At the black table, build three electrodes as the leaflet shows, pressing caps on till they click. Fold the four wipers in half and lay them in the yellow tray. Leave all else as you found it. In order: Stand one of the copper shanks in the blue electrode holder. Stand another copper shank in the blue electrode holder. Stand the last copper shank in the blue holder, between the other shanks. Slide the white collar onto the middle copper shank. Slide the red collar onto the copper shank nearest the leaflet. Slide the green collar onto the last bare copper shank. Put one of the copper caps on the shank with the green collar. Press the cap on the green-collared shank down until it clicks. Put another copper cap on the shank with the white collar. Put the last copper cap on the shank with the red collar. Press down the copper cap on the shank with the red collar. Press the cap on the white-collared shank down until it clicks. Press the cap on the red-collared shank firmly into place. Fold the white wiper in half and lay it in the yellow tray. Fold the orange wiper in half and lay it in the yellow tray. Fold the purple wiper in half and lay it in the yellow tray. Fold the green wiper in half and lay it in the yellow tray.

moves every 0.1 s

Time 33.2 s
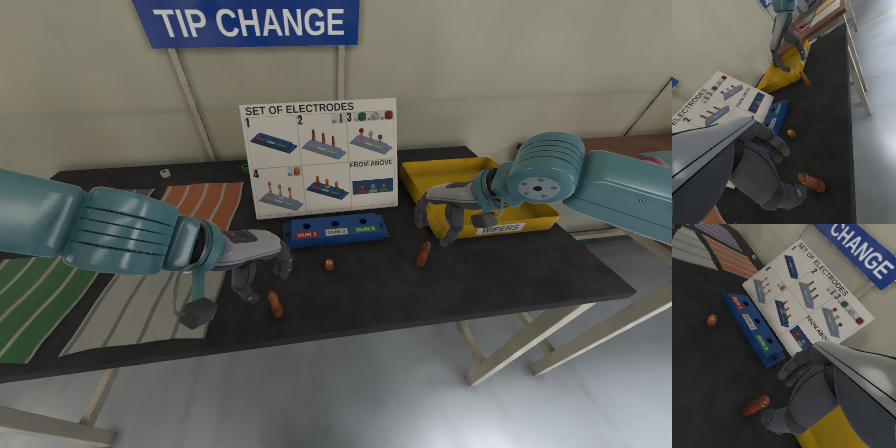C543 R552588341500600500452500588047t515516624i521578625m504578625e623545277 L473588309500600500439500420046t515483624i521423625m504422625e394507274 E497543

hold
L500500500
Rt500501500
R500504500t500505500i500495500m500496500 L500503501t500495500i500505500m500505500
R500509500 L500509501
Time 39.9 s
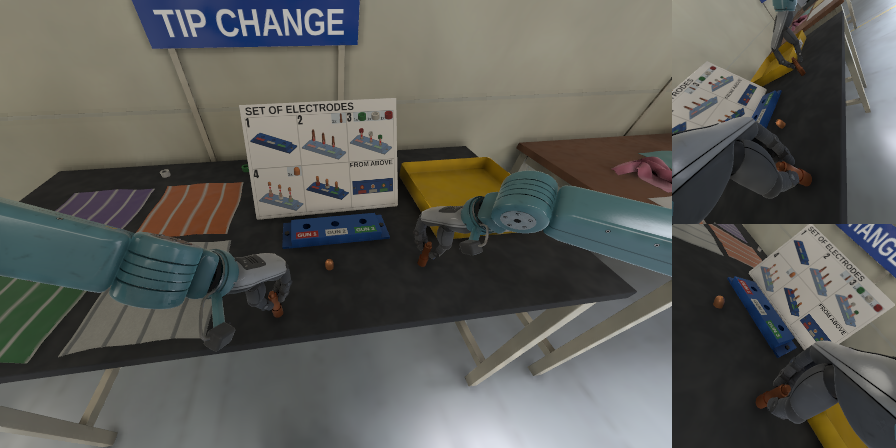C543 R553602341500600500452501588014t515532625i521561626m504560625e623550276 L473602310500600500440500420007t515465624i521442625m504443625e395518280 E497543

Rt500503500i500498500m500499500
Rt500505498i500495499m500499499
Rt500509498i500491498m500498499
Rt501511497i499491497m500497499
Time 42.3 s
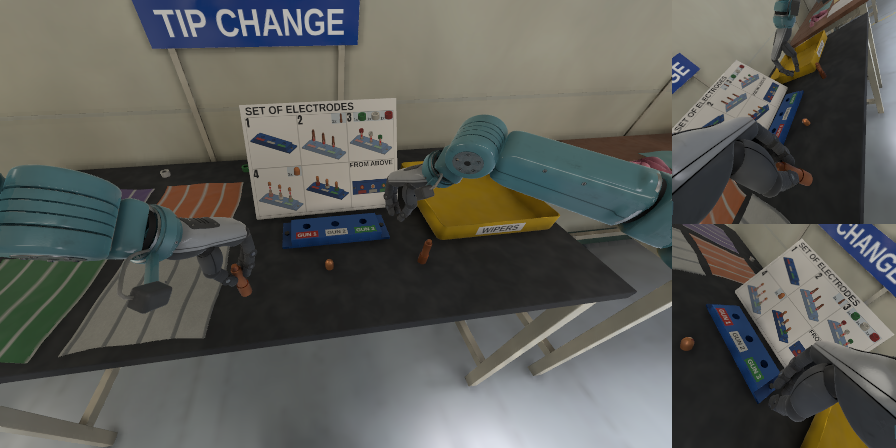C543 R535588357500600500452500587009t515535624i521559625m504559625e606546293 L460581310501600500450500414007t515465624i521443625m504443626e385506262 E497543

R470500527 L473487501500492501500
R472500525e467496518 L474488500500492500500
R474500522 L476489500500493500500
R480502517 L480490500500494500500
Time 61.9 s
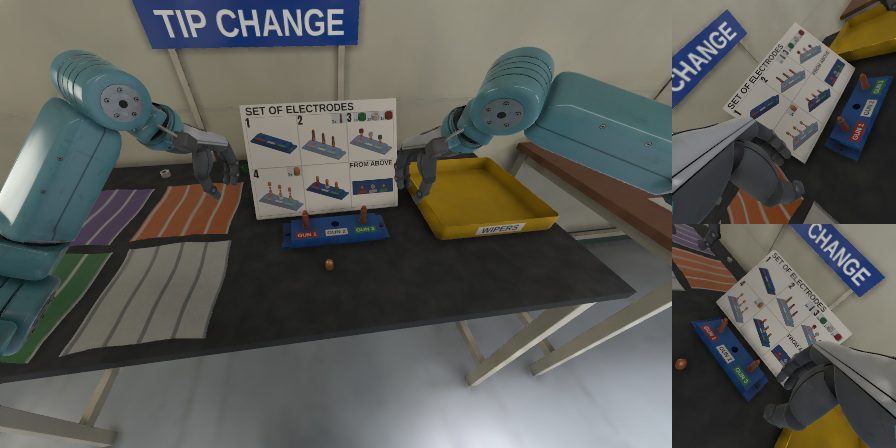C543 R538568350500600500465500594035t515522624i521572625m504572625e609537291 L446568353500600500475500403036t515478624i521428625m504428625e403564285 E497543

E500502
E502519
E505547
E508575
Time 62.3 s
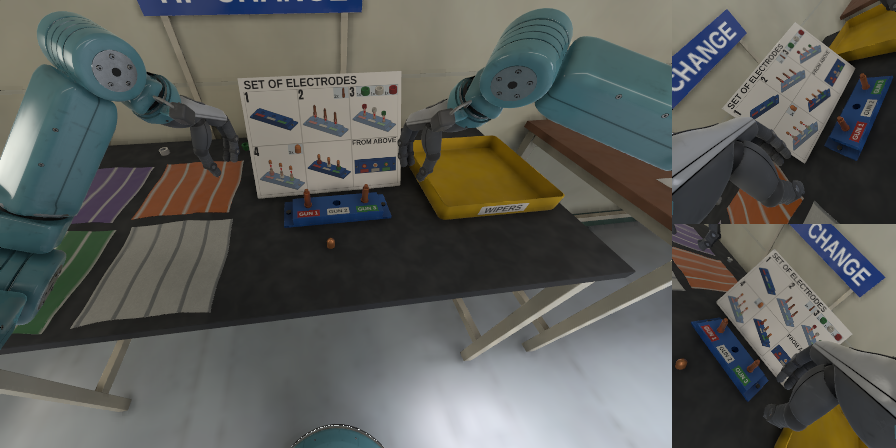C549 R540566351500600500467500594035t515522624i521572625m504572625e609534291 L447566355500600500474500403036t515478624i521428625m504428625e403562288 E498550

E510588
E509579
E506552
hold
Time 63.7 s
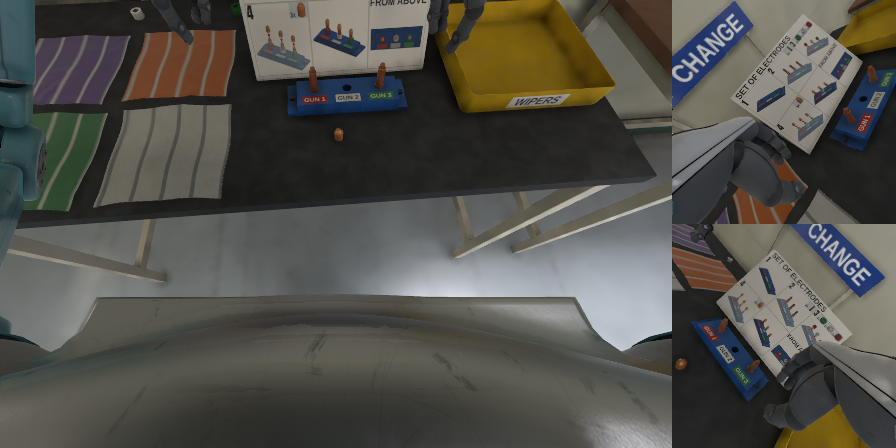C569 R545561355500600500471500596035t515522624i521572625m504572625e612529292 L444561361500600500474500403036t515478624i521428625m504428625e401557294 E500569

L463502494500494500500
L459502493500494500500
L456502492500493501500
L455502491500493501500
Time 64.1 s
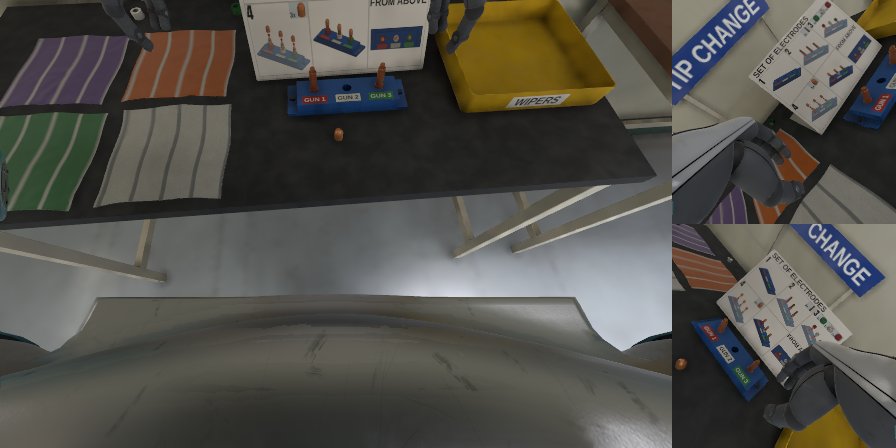C569 R545561355500600500471500596035t515522624i521572625m504572625e612529292 L427562358500600500484500401036t515478624i521428625m504428625e391558286 E500569

L455502491500493500500
L454502492499493500500
L454502491499492500500
L455502490500493500500
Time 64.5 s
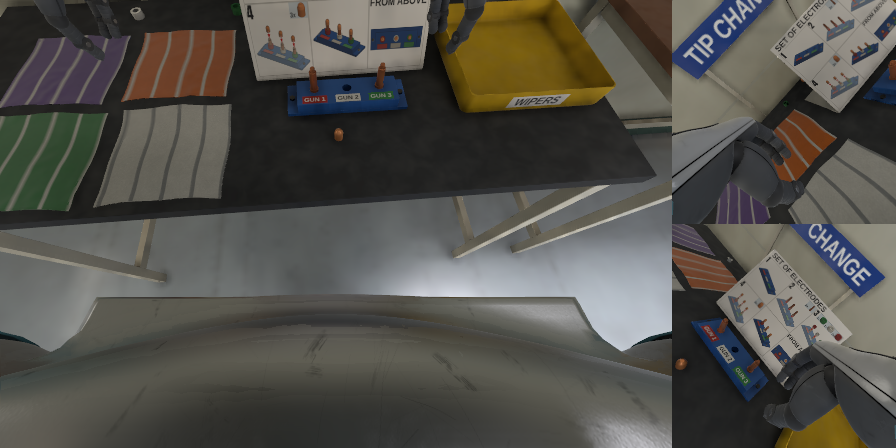C569 R545561355500600500471500596035t515522624i521572625m504572625e612529292 L407563354500600500494500400036t515478624i521428625m504428625e383557276 E500569

L456503489500493500500
L456503487500493500500
L456503485500492501500
L457503484500492501500
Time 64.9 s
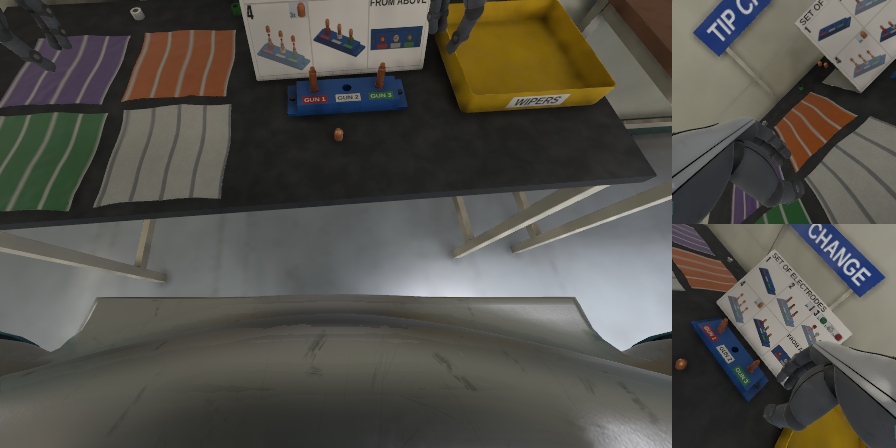C569 R545561355500600500471500596035t515522624i521572625m504572625e612529292 L388564349500600500505500400036t515478624i521428625m504428625e376555265 E500569

L458504483500493500500
L458504483500493500500
L458504483500493500500
L462503484500493500500
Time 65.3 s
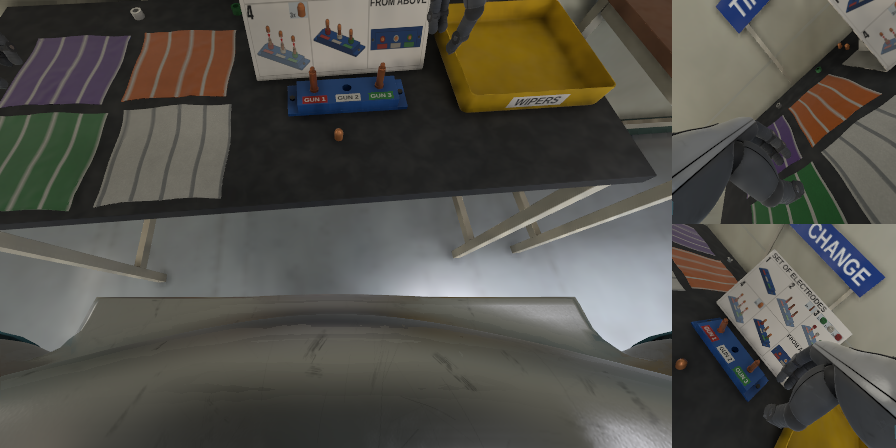C569 R545561355500600500471500596035t515522624i521572625m504572625e612529292 L370566342500600500515500401036t515478624i521428625m504428625e370551254 E500569

L467503486500494500500
L472502489499495501500
L477502491499496501500
L483502493500497500500
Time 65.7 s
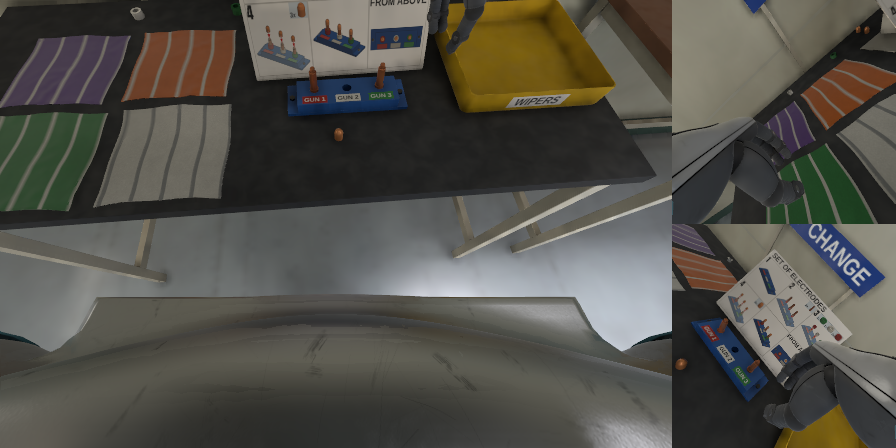C569 R545561355500600500471500596035t515522624i521572625m504572625e612529292 L358567337500600500523500403036t515478624i521428625m504428625e369549248 E500569

L488502494
L494501497
hold
hold
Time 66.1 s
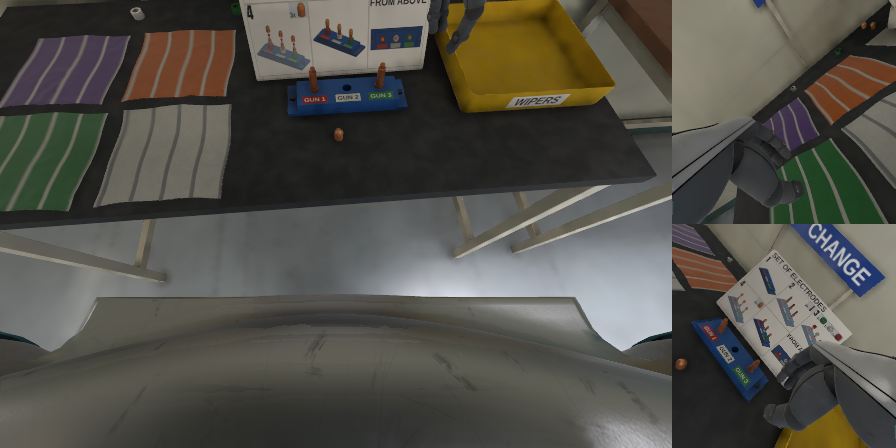C569 R545561355500600500471500596035t515522624i521572625m504572625e612529292 L355567335500600500524500403036t515478624i521428625m504428625e369549247 E500569

hold
B501504493
B503511482
B506519469
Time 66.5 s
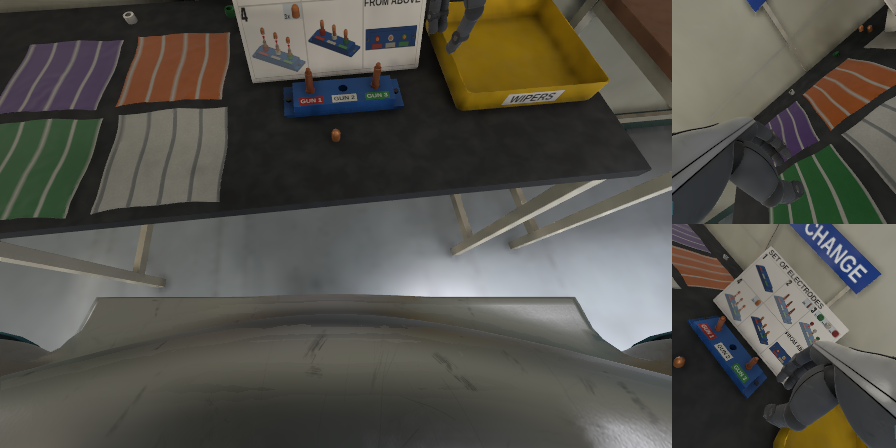C569 R545561355500600500471500596035t515522624i521572625m504572625e612529293 L355567335500600500524500403036t515478624i521428625m504428625e369549245 E500569

B509526458
B511532448
B512537440
B514540433
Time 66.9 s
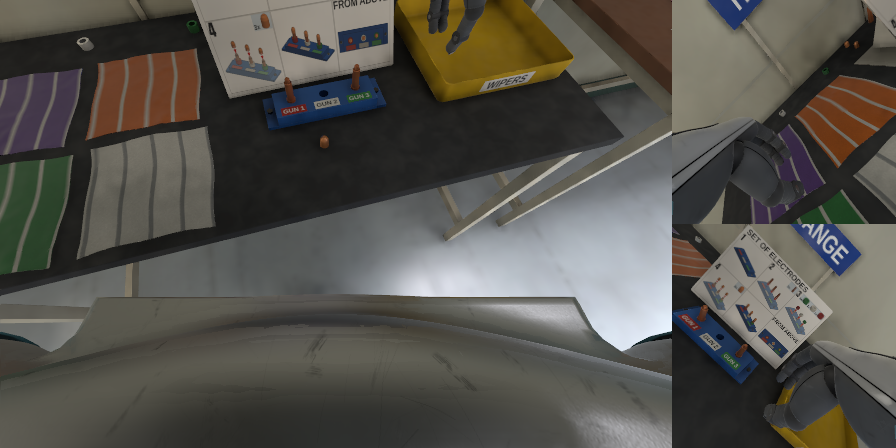C569 R545561355500600500471500596035t515522624i521572625m504572625e612529294 L355567335500600500524500403036t515478624i521428625m504428625e370549243 E500569

B516543428
B516544426
B516544427
B515542430
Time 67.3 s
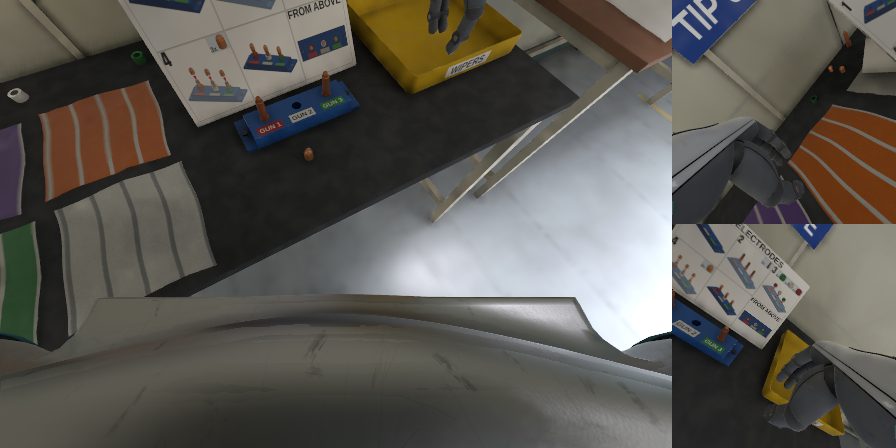C569 R545561355500600500471500596035t515522624i521572625m504572625e612529294 L355567335500600500524500403036t515478624i521428625m504428625e370549243 E500569

B514539435
B512535441
B510530449
B508524460
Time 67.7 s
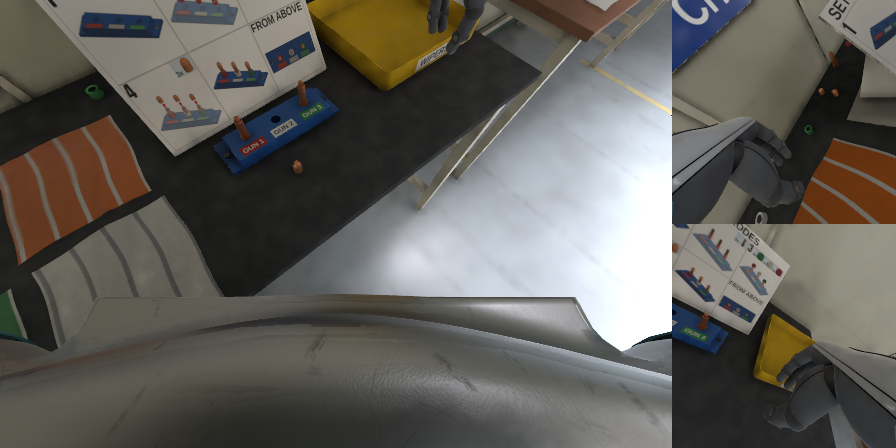C569 R545561355500600500471500596035t515522624i521572625m504572625e612529293 L355567335500600500524500403036t515478624i521428625m504428625e370549244 E500569

B506517472
B503510484
hold
hold
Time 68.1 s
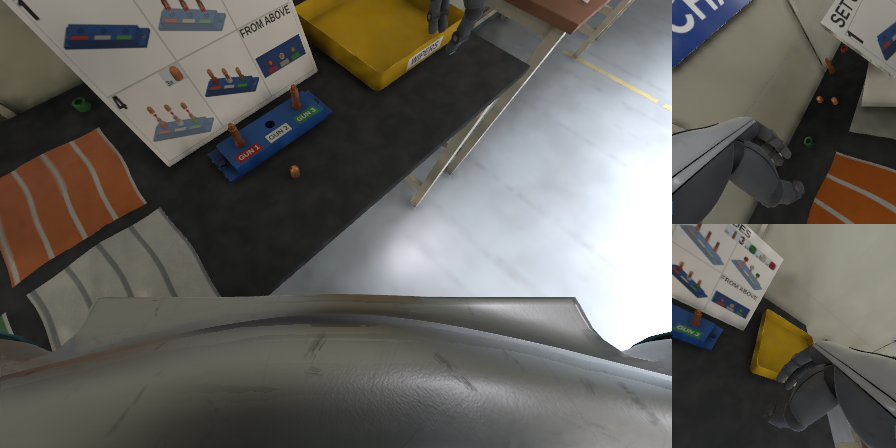C569 R545561354500600500471500596035t515522624i521572625m504572625e612529292 L355567335500600500524500403036t515478624i521428625m504428625e369549247 E500569

hold
hold
hold
hold
E501499
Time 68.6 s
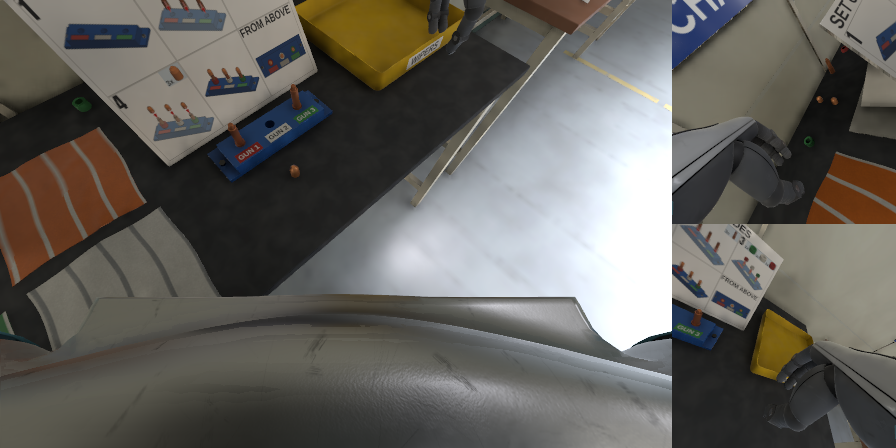C569 R545561355500600500471500596035t515522624i521572625m504572625e612529292 L355567335500600500524500403036t515478624i521428625m504428625e369549247 E500569

E514486
E542458
E574426
E599402
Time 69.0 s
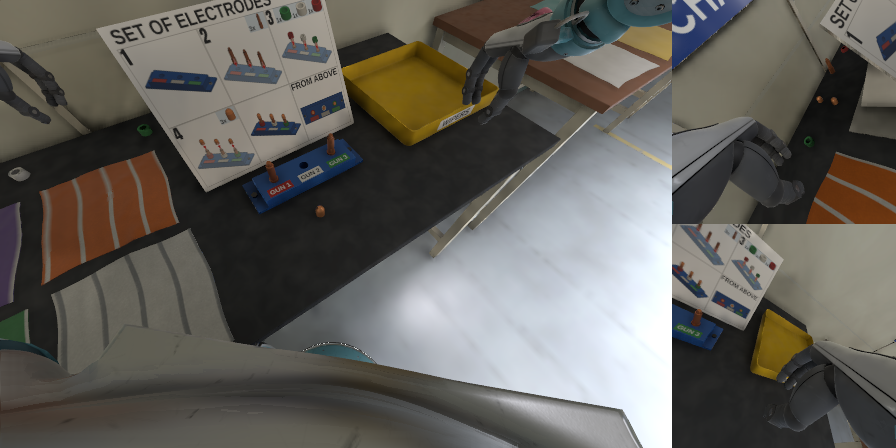C557 R567564340500600500490500600035t515522624i521572625m504572625e620532265 L377570359500600500504500400036t515478624i521428625m504428625e373552270 E512557

E605395
E592408
E561439
hold
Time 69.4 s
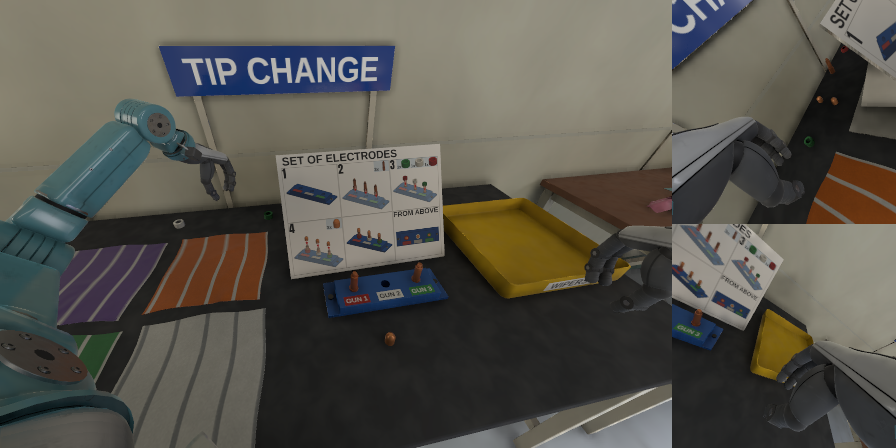C536 R601570305500600500527500596035t515522624i521572625m504572625e624539216 L431577391500600500468500405036t515478624i521428625m504428625e395559310 E533536

hold
hold
hold
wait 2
R499501500501497500500
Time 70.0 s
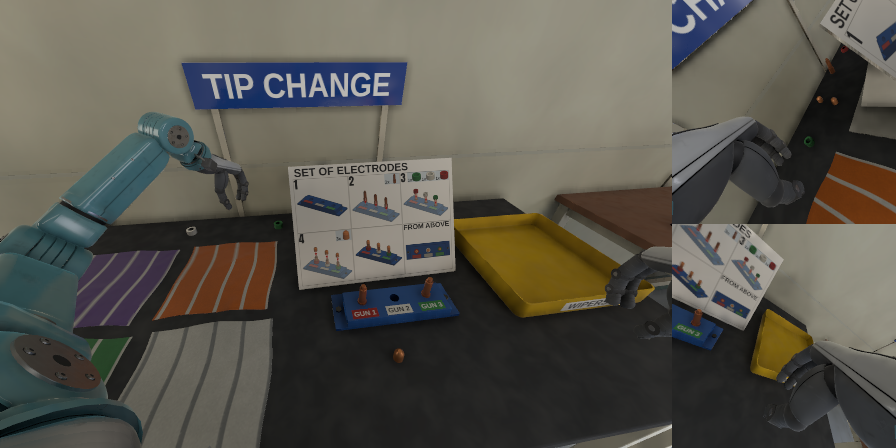C534 R603571303500600500529500596035t515522624i521572625m504572625e623540213 L434577393500600500466500406036t515478624i521428625m504428625e397559312 E534534

R498501500502494501500
R498502500503492501500
R498503500503490501500
R497503500504487501500
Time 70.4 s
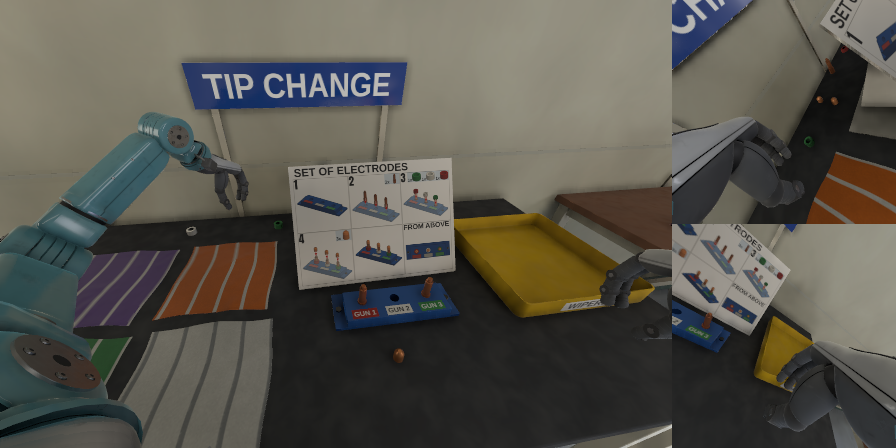C534 R602572303498600504518497598035t515522624i521572625m504572625e624541210 L434577393500600500466500406036t515478624i521428625m504428625e397559312 E534534

R496503500505485502500
R495504500505483502500
R495505500505482502500
R495505501506482503500
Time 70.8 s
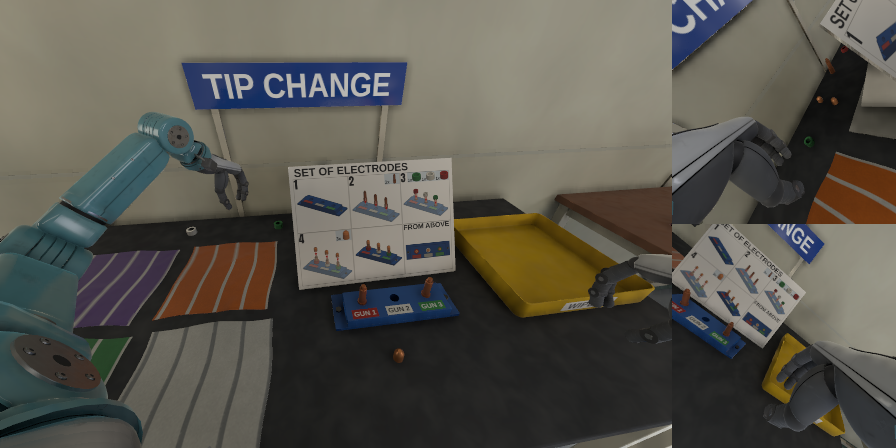C534 R600573303495599509497491600035t515522624i521572625m504572625e625545207 L434577393500600500466500406036t515478624i521428625m504428625e397559312 E534534

R496505501506482503500
R496505500506482502500
R495505500506481502500
R495504501506481502500
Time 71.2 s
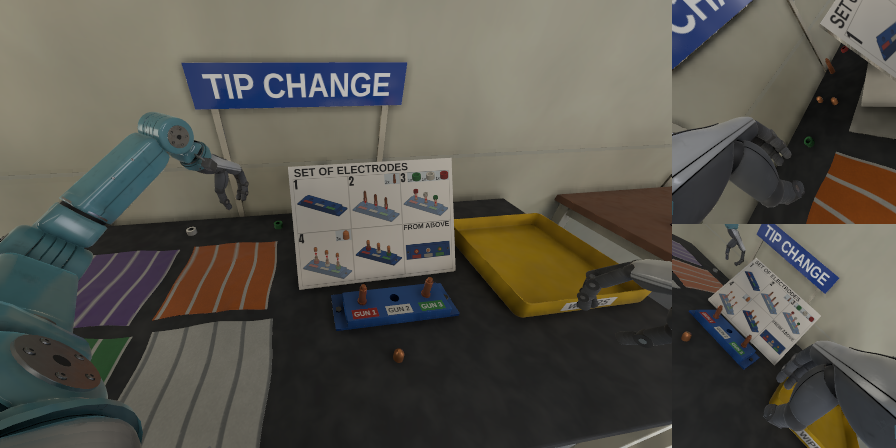C534 R597575303487598516468480593035t515522624i521572625m504572625e625550205 L434577393500600500466500406036t515478624i521428625m504428625e397559312 E534534

R495505501506481502500
R495505501506481502500
R495505501506482502500
R495505501506482502500e497508511
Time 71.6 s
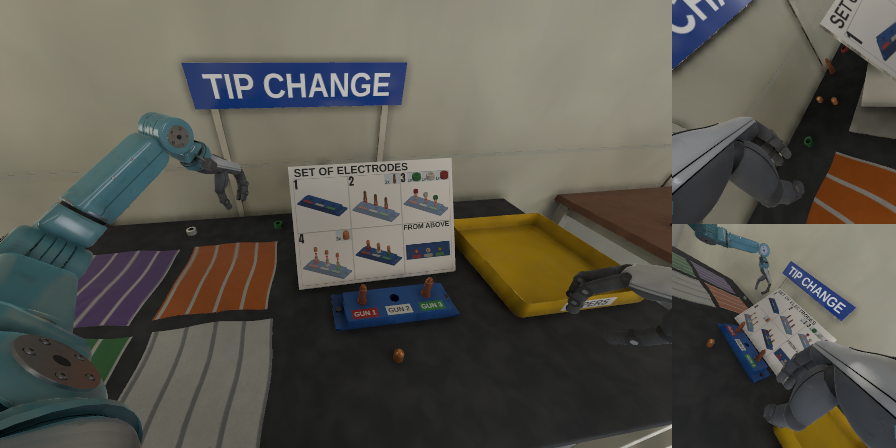C534 R595577304479596520445471578035t515522624i521572625m504572625e624555208 L434577393500600500466500406036t515478624i521428625m504428625e397559312 E534534

R496505501505482502500
R496504501505483502500
R496504501504485502500
R497503500504488501500
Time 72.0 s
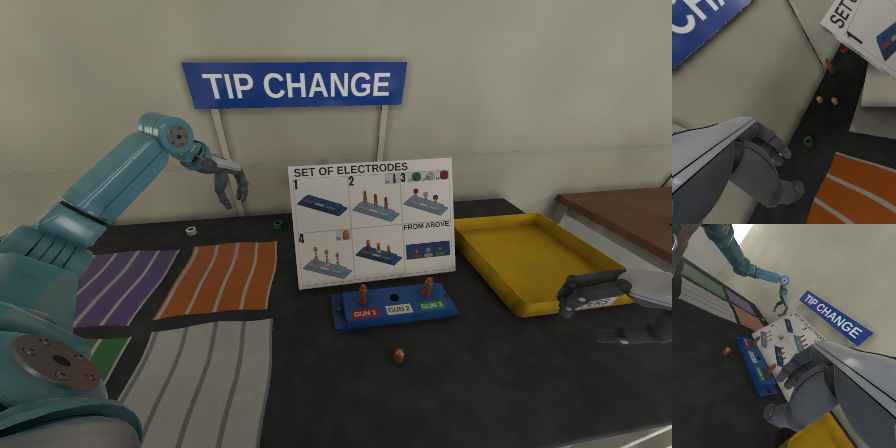C534 R593578304471593521430464562035t515522624i521572625m504572625e622558213 L434577393500600500466500406036t515478624i521428625m504428625e397559312 E534534

R497503501503490501500
R498502501502493500500
R499501500501495500500
R500500500501497500500
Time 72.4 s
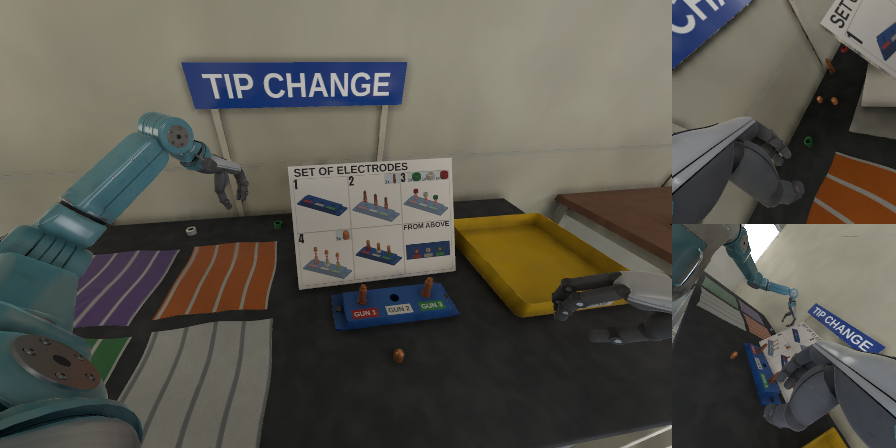C534 R592580304467592521423461550035t515522624i521572625m504572625e620560216 L434577393500600500466500406036t515478624i521428625m504428625e397559312 E534534

hold
hold
hold
L494502502500498500500t500506500i500494500m501495500
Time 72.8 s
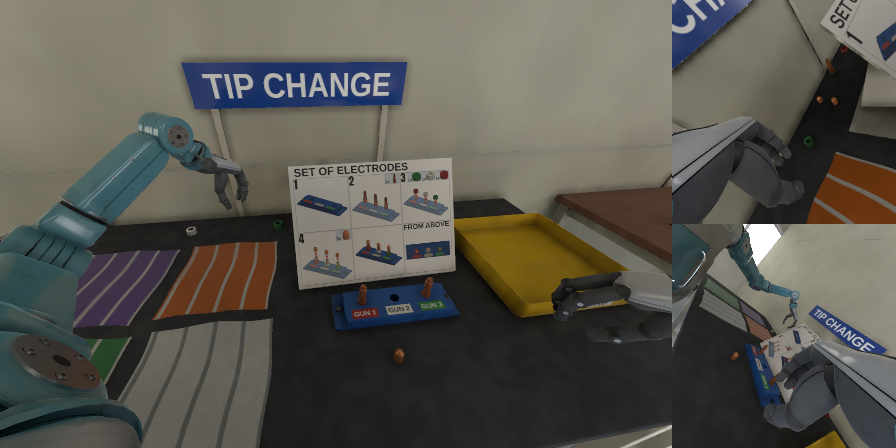C534 R592580305467592521422461549035t515522624i521572625m504572625e620560217 L434577393500600500466500406036t515479624i521428625m504428625e397559312 E534534

L488504505500497500500
L482507507500495500500
L478509508500494500500m500498500
L473510510500492500500
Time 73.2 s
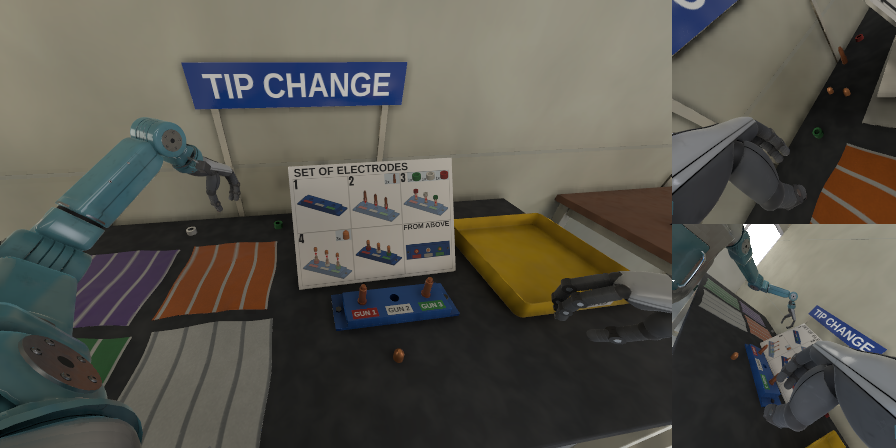C534 R592579305467592521422461549035t515522624i521572625m504572625e620560217 L426580396501600500473500404047t515484624i521422625m504423626e396560311 E534534

L469511512500491500500
L465513514500490501500
L462514514500490501500
L461513515500489501500
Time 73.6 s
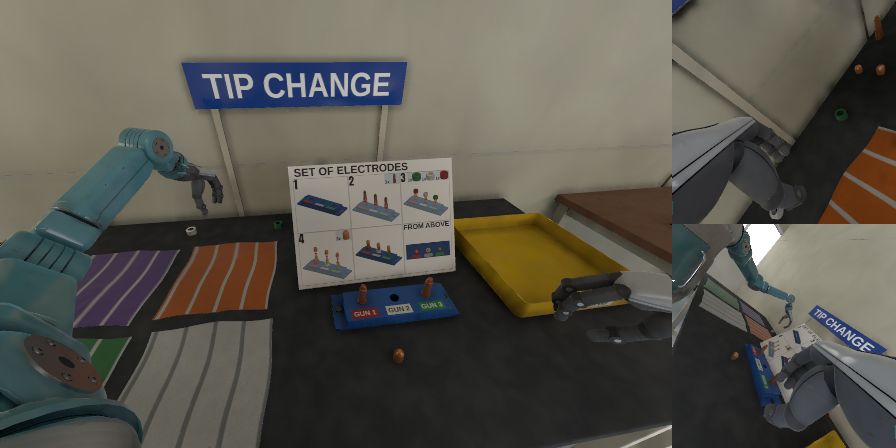C534 R592579305467592521422461549035t515522624i521572625m504572625e620560217 L411586402500600499488499401047t515484624i521422625m504422626e396561311 E534534

L461513515500489500500
L461514515501489500500
L461514515501489501500
L461514515500489501500
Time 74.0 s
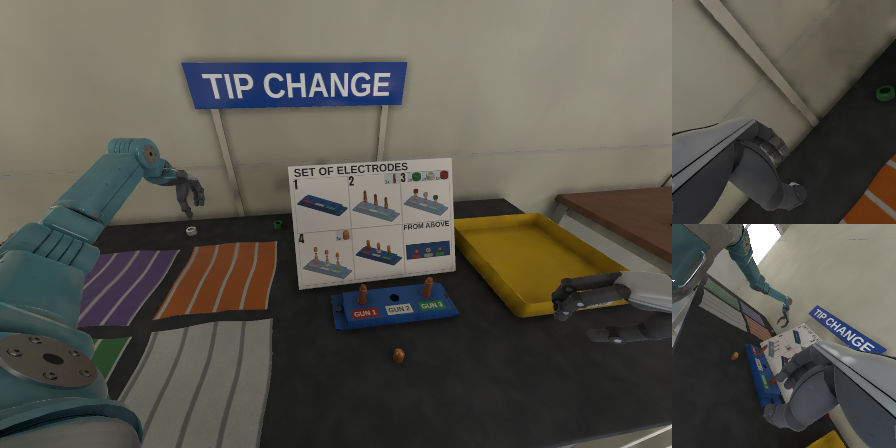C534 R592579305467592521422461549035t515522624i521572625m504572625e620560217 L396591407501600500502500400047t515484624i521422625m504422626e398559313 E534534

L463514515500489501500
L471517512501491501500
L480519509501494501500
L490521505
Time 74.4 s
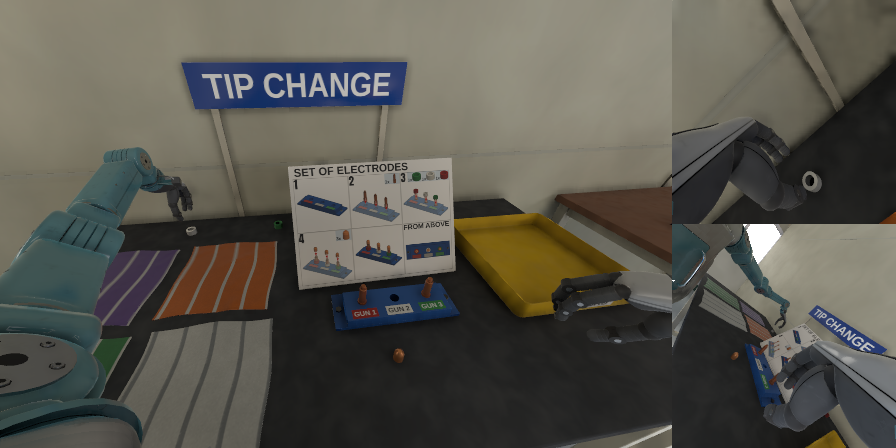C534 R592579305467592521422461549035t515522624i521572625m504572625e620560217 L383598412500600500515500401047t515484624i521422625m504422626e405558320 E534534

L497520502
L499517501
L500512501
L501507500
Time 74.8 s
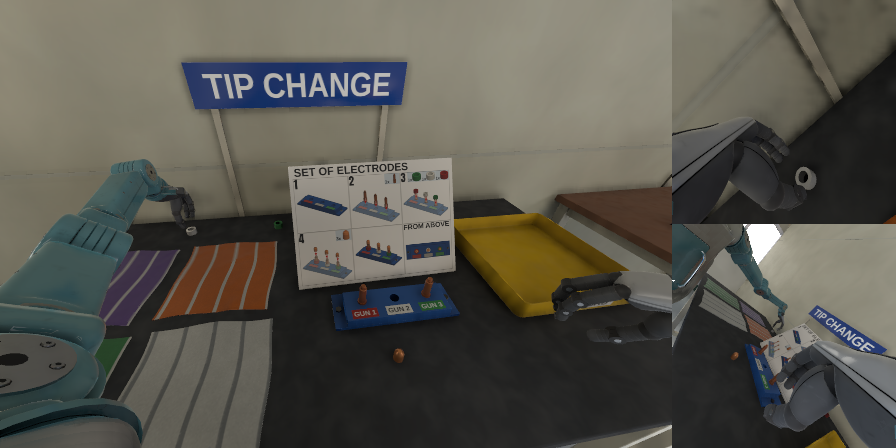C534 R592579305467592521422461549035t515522624i521572625m504572625e620560217 L382606412500600500515500401047t515484624i521422625m504422626e407560320 E534534

hold
hold
hold
hold
L500503500
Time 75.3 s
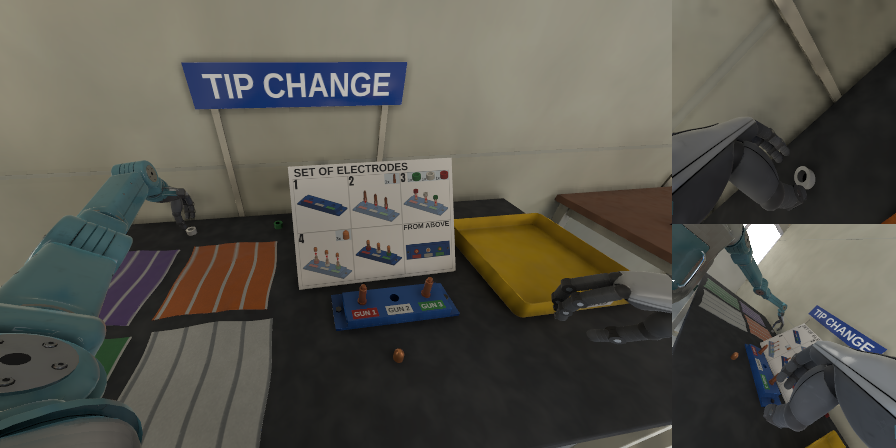C534 R592579305467592521422461549035t515522624i521572625m504572625e620560217 L382606412500600500515500401047t515484624i521422625m504422626e406560320 E534534

L501507499
L501511499
L501513499
L501513499
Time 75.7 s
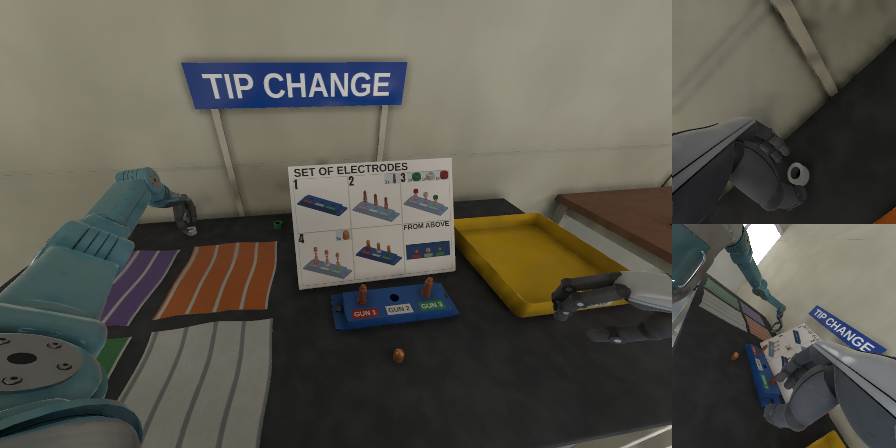C534 R592579305467592521422461549035t515522624i521572625m504572625e620560217 L383611412500600500515500401047t515484624i521422625m504422626e407562320 E534534

L501512499
L501510500
L500507500
L500503500
